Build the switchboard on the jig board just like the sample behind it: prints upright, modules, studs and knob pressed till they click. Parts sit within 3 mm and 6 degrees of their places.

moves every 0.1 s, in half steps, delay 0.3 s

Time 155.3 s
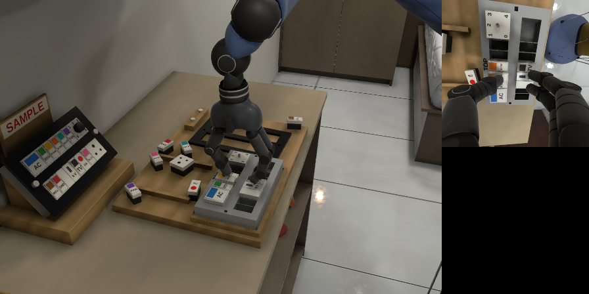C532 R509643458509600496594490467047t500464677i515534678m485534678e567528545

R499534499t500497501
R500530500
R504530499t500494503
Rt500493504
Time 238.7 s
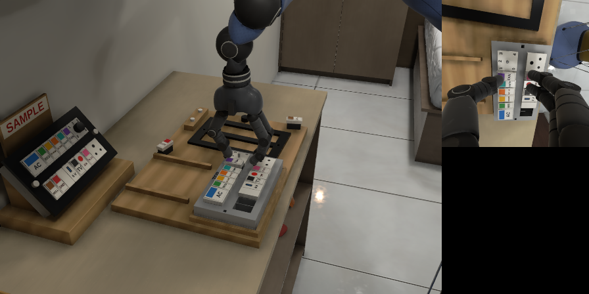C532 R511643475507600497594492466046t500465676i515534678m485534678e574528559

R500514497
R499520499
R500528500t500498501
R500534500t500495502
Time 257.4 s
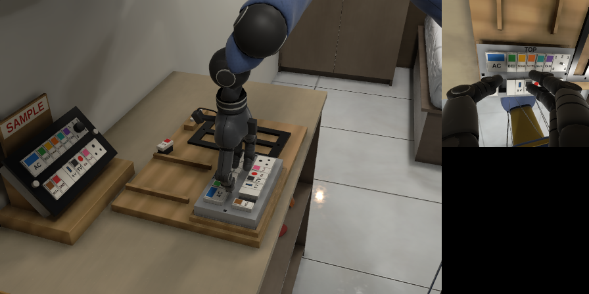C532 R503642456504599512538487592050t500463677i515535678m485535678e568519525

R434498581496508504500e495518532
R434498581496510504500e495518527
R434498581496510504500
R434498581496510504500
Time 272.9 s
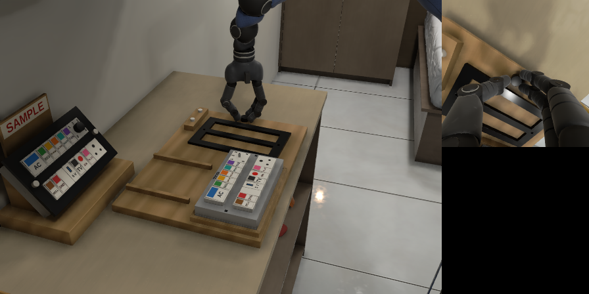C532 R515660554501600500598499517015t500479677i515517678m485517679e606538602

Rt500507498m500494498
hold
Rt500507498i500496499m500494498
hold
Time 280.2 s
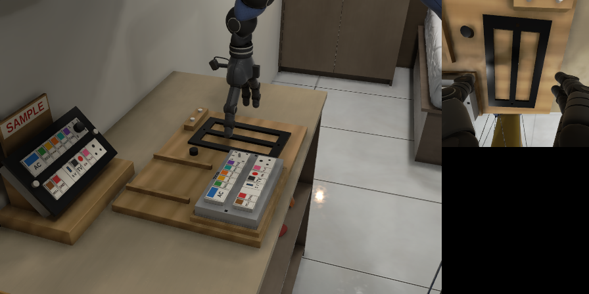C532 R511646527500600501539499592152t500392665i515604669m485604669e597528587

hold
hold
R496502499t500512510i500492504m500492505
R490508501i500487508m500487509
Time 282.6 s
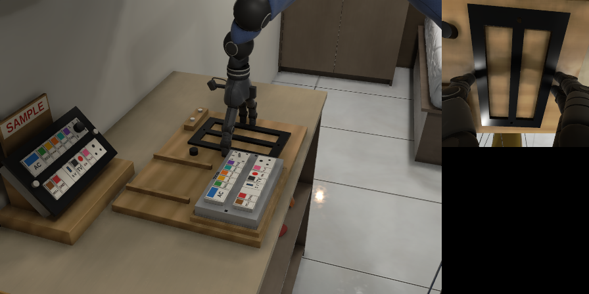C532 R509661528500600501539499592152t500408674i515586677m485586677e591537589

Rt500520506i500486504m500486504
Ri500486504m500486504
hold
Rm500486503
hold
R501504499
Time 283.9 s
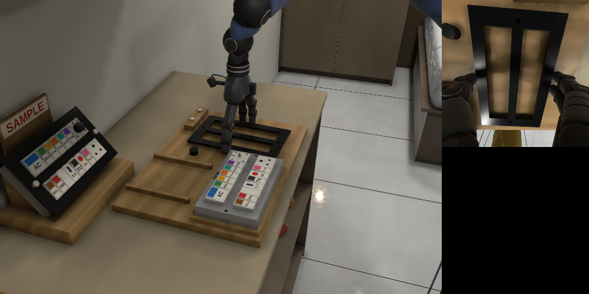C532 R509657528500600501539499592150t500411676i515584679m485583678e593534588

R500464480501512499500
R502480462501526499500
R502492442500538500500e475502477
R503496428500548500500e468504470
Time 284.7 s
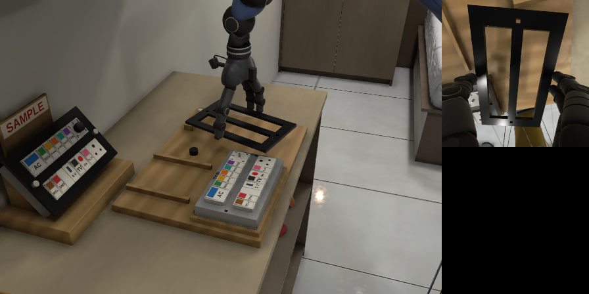C532 R509643516501600501563498577150t500411676i515584679m485583678e591527582

R501498418500556500500e467494451
R501496418500556500500e474478442
R503494417500558500500e471492450
R501496418499558501500e467512460
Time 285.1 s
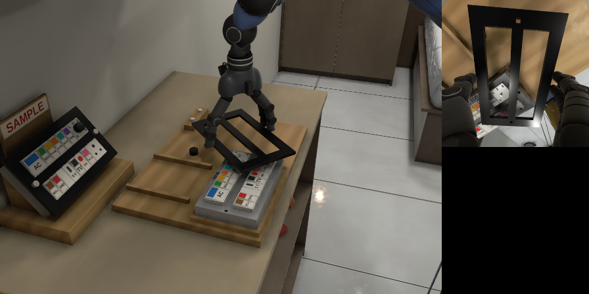C532 R510643496501600501592498538150t500411676i515584679m485583678e581528570

R501498424499554501500e464518463
R503498425500552500500e465518461
R503498436500544500500e471516467
R502498456500530500500e483506474
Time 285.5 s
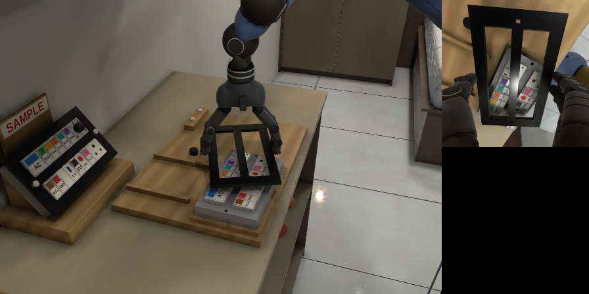C532 R510643478502600501600498495150t500411676i515584679m485583678e574528559

R502502476499516501500e496492482
R502510490e503488489
R501510496e500496494
R501506499e499502499
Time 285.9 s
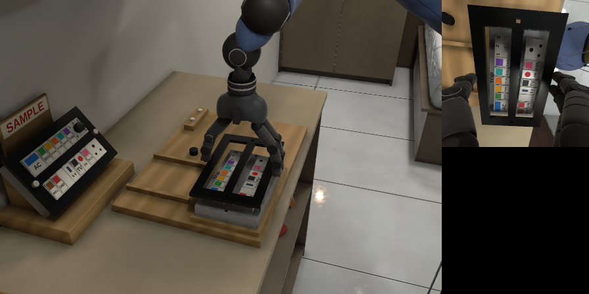C532 R510643467502600500595498468150t500411676i515584679m485583678e570529553

hold
hold
hold
hold
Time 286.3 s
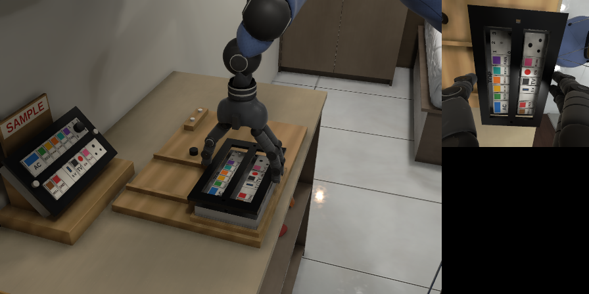C532 R510646466502600500594499465150t500411676i515584679m485583678e571527551

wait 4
R503498497
hold
R506496497
R507496496
R507500496
R507502496
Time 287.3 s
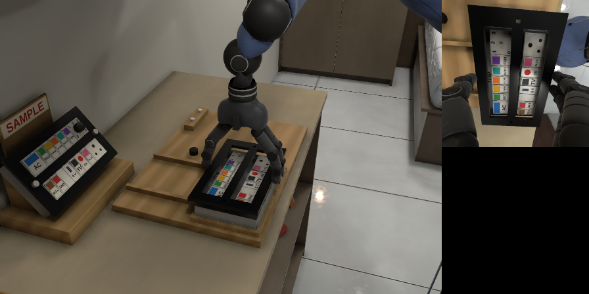C532 R510646466501600500594499466150t500411676i515584679m485583678e571527551

R504504496
R503504497
R503502497
R503500497
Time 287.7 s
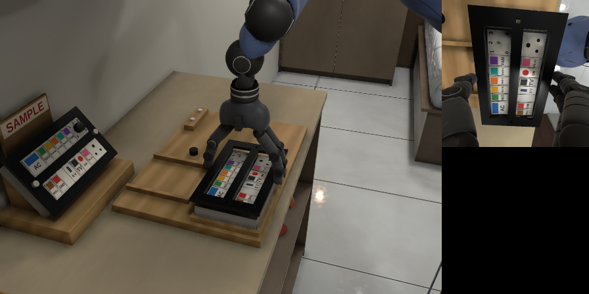C532 R511646465501600500594499466150t500411676i515584679m485583678e571528552

R503500497i500487503m500486504
R500500497500498500500
hold
R499500499499500499500
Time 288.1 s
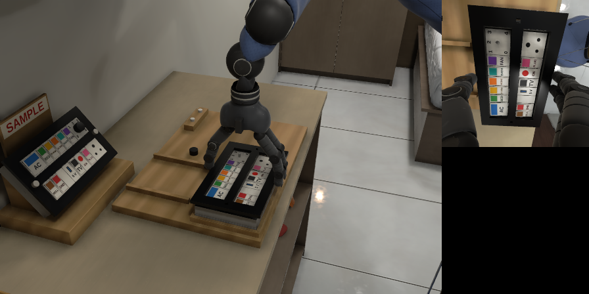C532 R511647465501600500594499466150t500411676i515584679m485583678e570528552

R500500500499502499500
hold
R504500499
hold
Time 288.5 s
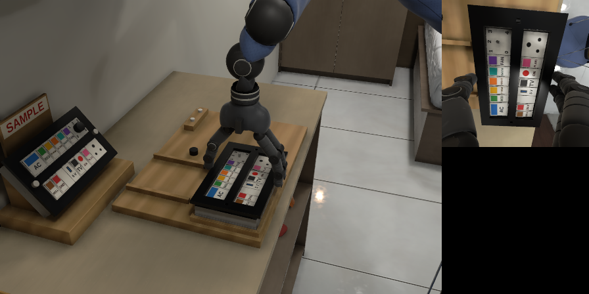C532 R511648465501600499594499466150t500411676i515584679m485583678e570528552

R503500497
R503502497
R503504497
R501504496
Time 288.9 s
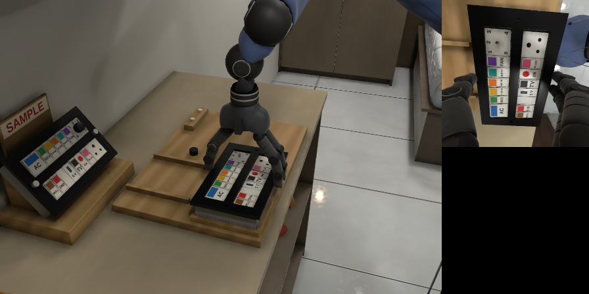C532 R511648465502600499594498466150t500411676i515583679m485583679e570529552

R500504497
R501504499
hold
hold
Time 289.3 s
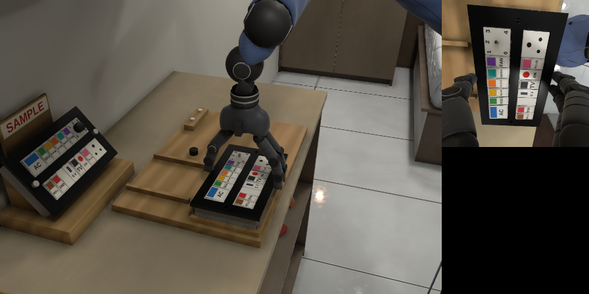C532 R511650465502600499594498465150t500411676i515583679m485583679e569530552

Rt500513504i500491502m500490502
Rt500504502i500497501m500497501
Rt500499500i500501500m500501500
Rt500498500i500502500m500502500
Rt500497500i500503500m500503500
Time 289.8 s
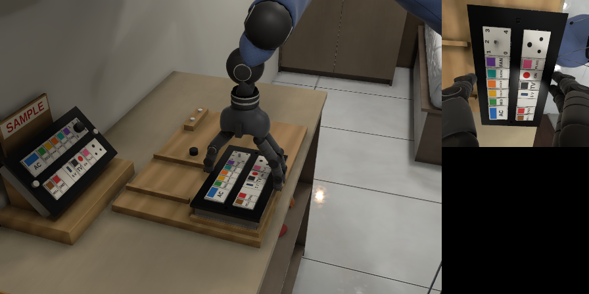C532 R511650465501600499594499466152t500409676i515584678m485584678e569530552

Rt500496499i500504500m500504500
Rt500496499i500507499m500507499
Rt500498499i500506498m500506498
hold
Rt500501500
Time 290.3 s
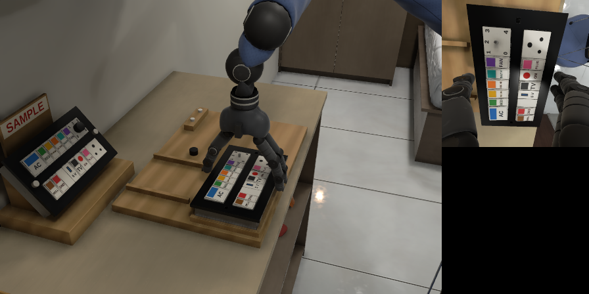C532 R511651465502600499594498466152t500405675i515590678m485590678e569530553

hold
R501488499
R501476499
R503458497
R503450497
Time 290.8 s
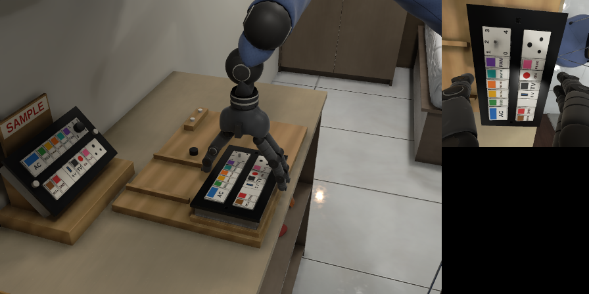C532 R511651465502600499594498466152t500405675i515593676m485593676e569530553

R501462499e511478492
R500480497e504488493
hold
hold
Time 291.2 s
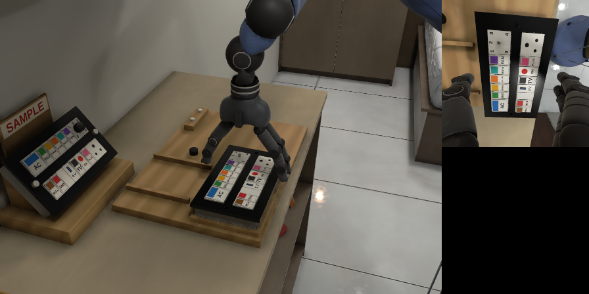C532 R511643465502600499594498466152t500405675i515593676m485593676e572527553

hold
hold
hold
hold
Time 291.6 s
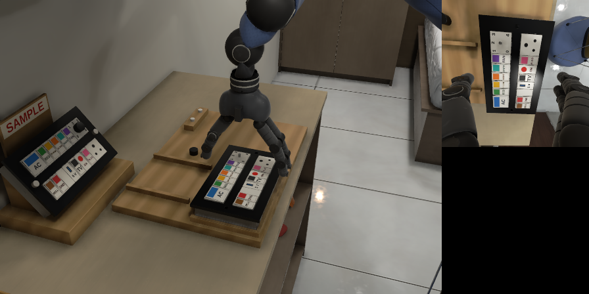C532 R511641465502600499594498466152t500405675i515593676m485593676e573525552

Rt500501501i500499501m500499501
Rt500502501i500498501m500498501
Rt500503502i500497502m500497502
Rt500502501m500498501
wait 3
R500508503t500504500i500496500m500495500
R497516508t500512500i500488500m500488500
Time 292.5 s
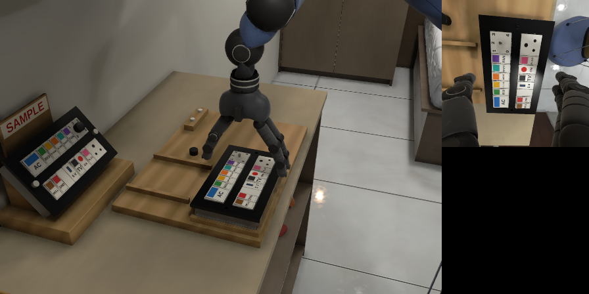C532 R511641465502600499594498466152t500408677i515591678m485591678e573525552

R491512522500504500500t500512500m500488500
R484504538500508500500t500510500i500490500m500489500
R478498549501510501500t500508500i500490500m500489500
R475498555501510501500t500506500i500489500m500489500
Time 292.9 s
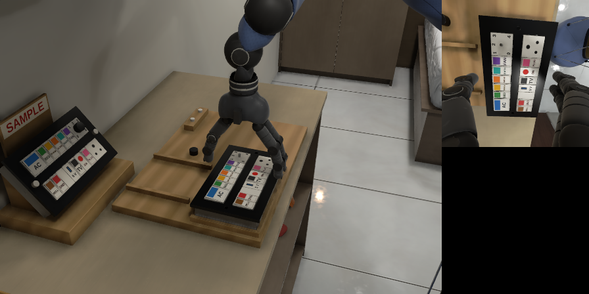C532 R510643468502600499593498464139t500418677i515580679m485580678e572526554

R475498558500510500500t500506500i500490500m500489500e511506526
R474498559500510500500t500506500i500490500m500489500
R474496559501512501500t500507500i500490500m500489500
R474498559503512500500t500507500i500490500m500489500
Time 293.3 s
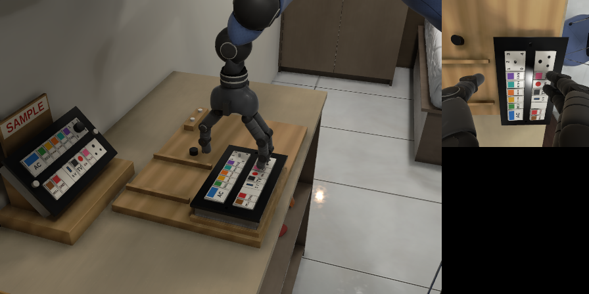C532 R505644479502600499591498458121t500426677i515570679m485569678e574528558

R474498559501510499500t500508500i500489500m500488500
R474498559500510500500t500509499i500489499m500488498
R474496559501512501500t500509499i500489498m500488493
R474496559501512501500t500509500i500488492m500488488e505506514
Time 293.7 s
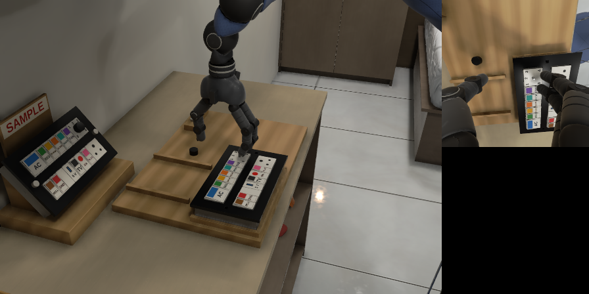C532 R498644494502600499587497450098t500435677i515557679m485554678e577530565

R472496558501510501500t500509500i500488487m500487484
R472496558501510501500t500509499i500488484m500489488
R474498559501510501500t500512492i500489489m500490494
R475498560501510501500t500512487i500490494m500491498
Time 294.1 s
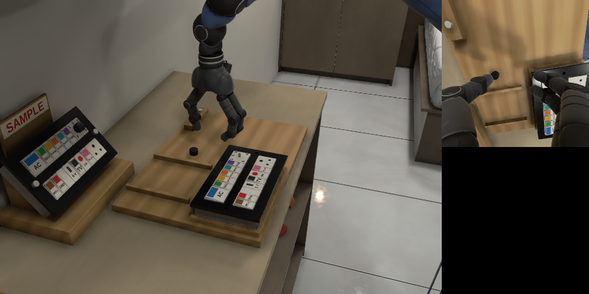C532 R493644506502600499582498443074t500445677i515543674m485539669e578531569

R475498558501512501500t500513484i500490499m500489500
R472498558503512500500t500511489i500489500m500495500e497508503
R472496558503510500500t500508494i500495500m500495500e496506501
R474496556501510501500t500506499i500495500m500497500e496510504
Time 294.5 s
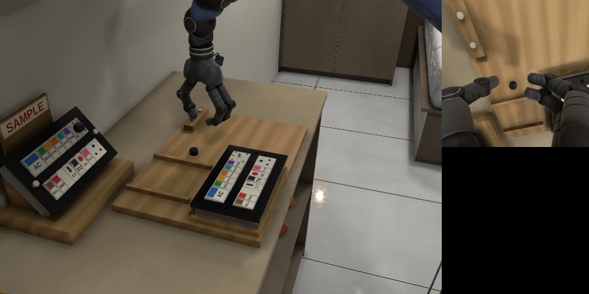C532 R486644522501600498577498436042t500462664i515528660m485525660e580533574

R475498560501510501500t500505500
R474500559500510500500t500505500
R476506551500510500500t500507500
R482518539501508501500t500506500
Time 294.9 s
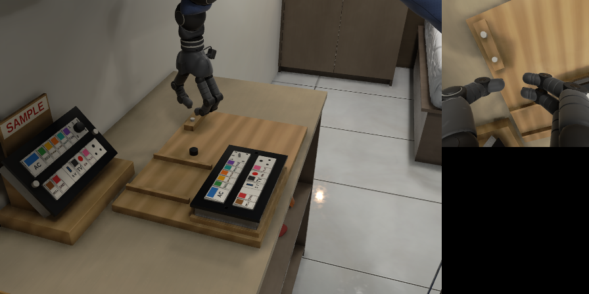C532 R480644533502600499572498431028t500470659i515521660m485521660e580534574

R490528524t500501500
R497536508501502501500t500501499i500498499m500498499
R501530501t500502500i500500499m500500499
R501518499t500503499i500498499m500498499
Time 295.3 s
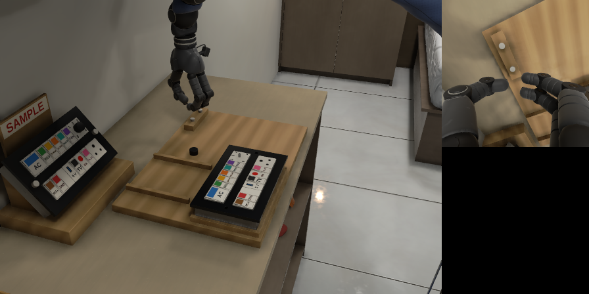C532 R475647544501600498568498426020t500477659i515520660m485520660e579538576

R501506496t500502500i500501500m500501500
hold
hold
R501496499
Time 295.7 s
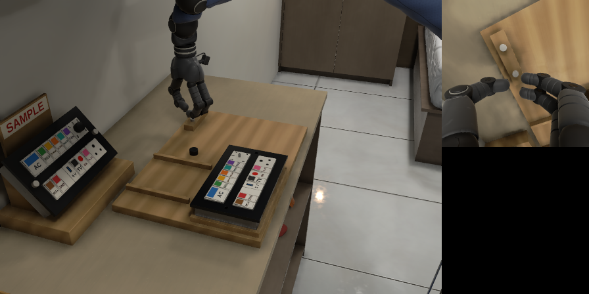C532 R475653545501600499567498426017t500479658i515519659m485519659e577541577

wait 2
R503502500
R504508501
R503518503
R503526500e487516498
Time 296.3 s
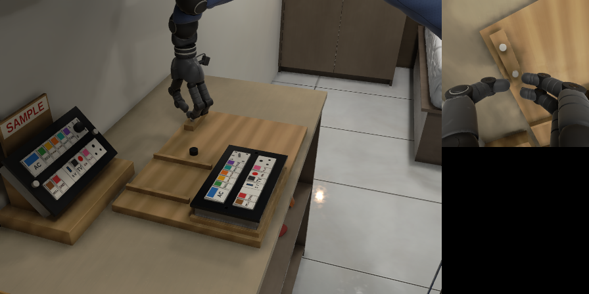C532 R475654545501600499567498426018t500479658i515520660m485519660e577542578

R501526499
R501518496
R501508499
R501500499
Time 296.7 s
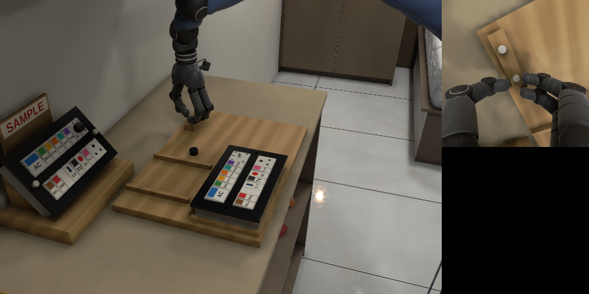C532 R475658546501600499567498426018t500479658i515520660m485519660e577543578

hold
Rt500503501i500496501m500497501
Rt500504501m500496501
Ri500495500
Rt500498500i500495500m500495500
Ri500495500m500495500
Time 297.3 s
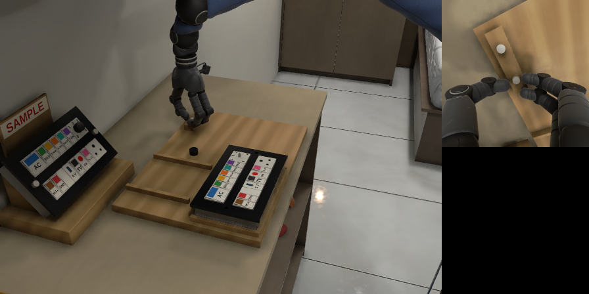C532 R475660546501600499567498426017t500480658i515519660m485519660e576545579

Ri500495500m500495500
Ri500501500m500495500
Rm500495500
Rt500501500i500499500m500499500
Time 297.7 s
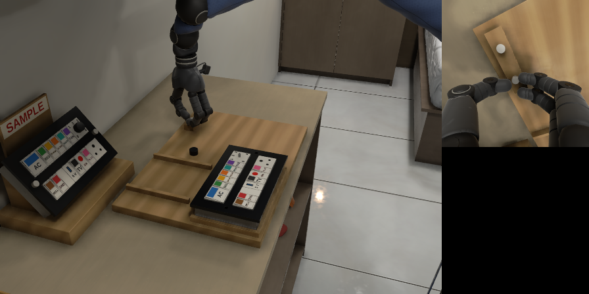C532 R475660545501600499567498426010t500481658i515514660m485514660e576545579

Rt500503500i500497500
Rt500505499i500495499m500499499
Rt500506498i500494498m500498498
Ri500495498
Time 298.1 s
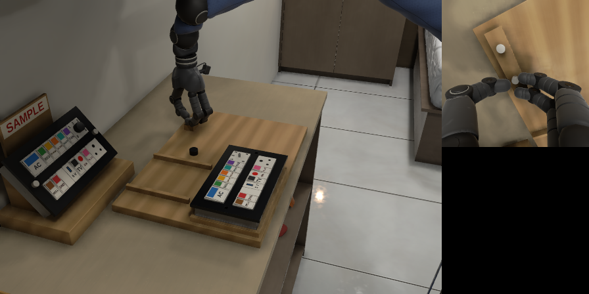C532 R475660545501600499567498426008t500481658i515513660m485509659e576545579

Rt500505498i500494498m500497499
hold
Rm500498500
Ri500493498m500498500
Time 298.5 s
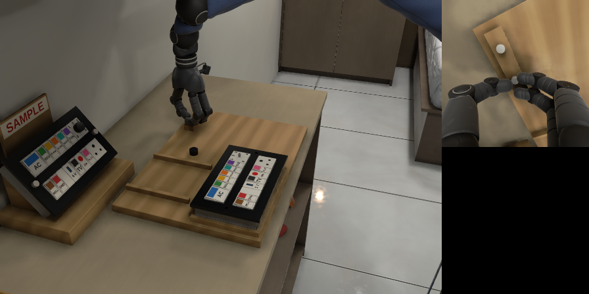C532 R475660546501600499567498426002t500484658i515512659m485507658e576545579

R501496499t500505498
R501488499
R501472499
R503444494t500505498i500492497m500499500
R506424483
R511434459
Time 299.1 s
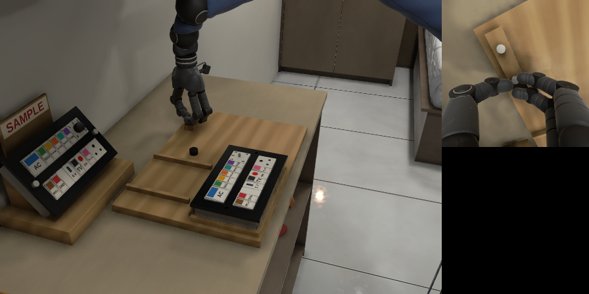C532 R475660546501600499567498426000t500485658i515512660m485504658e576545579

R515456432501500499500t500506497i500493497m500498500e493476470
R520480411e485486467
R522492399e482494470
R524498396e481500471
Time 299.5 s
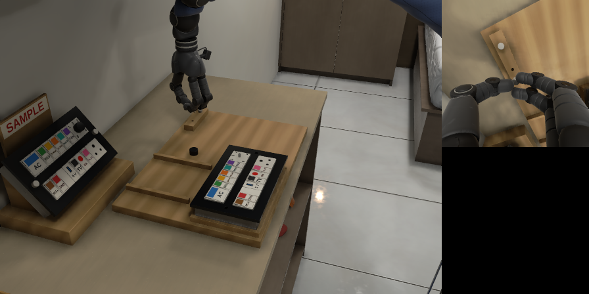C532 R476647542500600499567499426000t500486658i515510660m485504658e579538577

R526496394e478500469
R524496393t500505497e478502466
R525496390t500504498m500501501e475502463
R524498393t500503498i500494497e475502460
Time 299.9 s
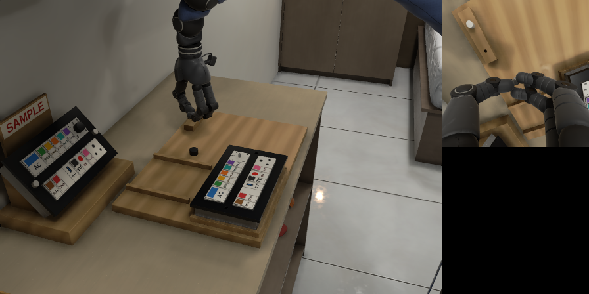C532 R481645518501600500567499426000t500486658i515510661m485502658e575534568

R524498393e474502459
R526498394e474506456
R524498393e473504451
R524498393t500503498m500501500e471506447
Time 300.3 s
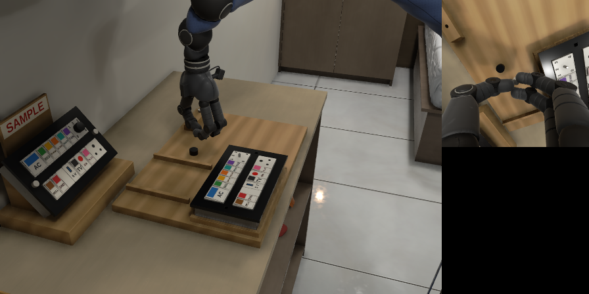C532 R486645494501600500567499426000t500486659i515510661m485503658e570533558

R524498393i500495498e473504446
R524498393e477500439
R524496393e487480426
R526496394e489478422
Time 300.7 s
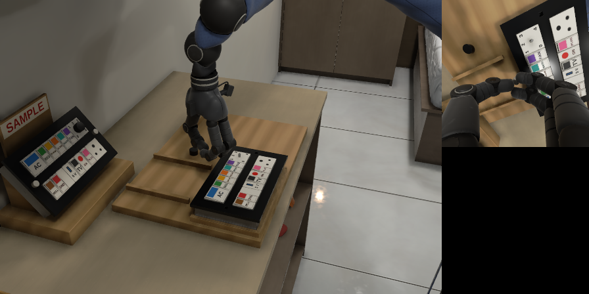C532 R491645471501600500567499426000t500486659i515510661m485503659e564533546

R524496399e484494432
R518498415e483506447
R514500437
R509504463
